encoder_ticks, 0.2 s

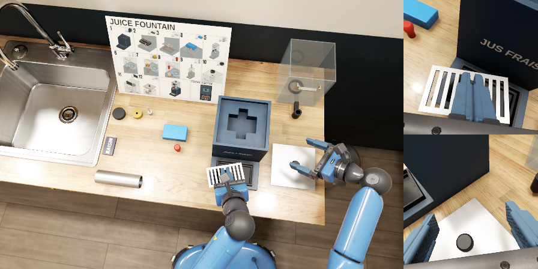R joints 26 6 98 52 -87 110, 549 -249 101, 53 62 -58, 76 -65 0, 94. L joints -41 -2 111 -33 -75 -134, 499 10 103, 73 7 -68, 11 -99 2, 5. Torso joints 792. Base. Camera 339 75 992, 32 1 -95, -5 -100 -2
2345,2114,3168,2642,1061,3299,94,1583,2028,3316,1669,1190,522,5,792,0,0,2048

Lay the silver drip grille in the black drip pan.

2345,2114,3168,2642,1062,3299,94,1609,2029,3295,1778,1281,389,0,792,0,0,2048
